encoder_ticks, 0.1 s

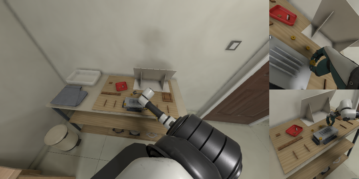R joints -3 31 96 2 -68 54, 415 -470 79, 0 1 -100, 69 -72 0, 15, tips 16 34 123, 24 64 125, 5 63 124, -10 42 56, -22 42 51. Torso joints 456. Base. Head -39 45. Camera 54 -56 760, 55 -44 -71, -63 -78 0
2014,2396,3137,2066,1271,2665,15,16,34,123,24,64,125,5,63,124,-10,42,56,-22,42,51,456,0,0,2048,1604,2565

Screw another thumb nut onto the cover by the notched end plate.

2120,2300,3047,1892,1089,2901,0,18,54,115,22,50,121,5,54,121,-10,43,55,-21,41,52,456,0,0,2048,1605,2564
